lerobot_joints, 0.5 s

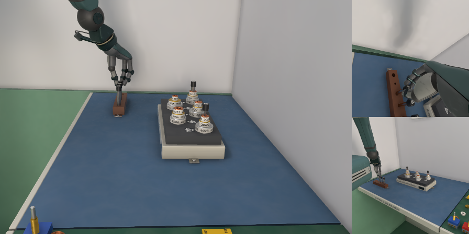R joints -20 61 97 -15 0, 617 216 89, 0 0 -100, 94 34 0, 9, tips 16 34 125, 24 58 125, 7 58 126. Torso joints 797. Camera 284 -807 356, 45 83 -34, 89 -46 5
{"j1.pos": -19.8, "j2.pos": 61.1, "j3.pos": 96.7, "j4.pos": -14.8, "j5.pos": 0.0, "grip.pos": 10, "thumb_x.pos": 15.6, "thumb_y.pos": 33.9, "thumb_z.pos": 124.7, "index_x.pos": 24.1, "index_y.pos": 58.4, "index_z.pos": 125.2, "middle_x.pos": 6.8, "middle_y.pos": 58.3, "middle_z.pos": 125.5, "t1.pos": 796.9}

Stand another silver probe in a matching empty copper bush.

{"j1.pos": -19.7, "j2.pos": 55.0, "j3.pos": 100.1, "j4.pos": -12.1, "j5.pos": 0.0, "grip.pos": 0, "thumb_x.pos": 15.4, "thumb_y.pos": 39.0, "thumb_z.pos": 123.6, "index_x.pos": 23.3, "index_y.pos": 57.0, "index_z.pos": 125.1, "middle_x.pos": 6.6, "middle_y.pos": 55.2, "middle_z.pos": 124.3, "t1.pos": 796.9}
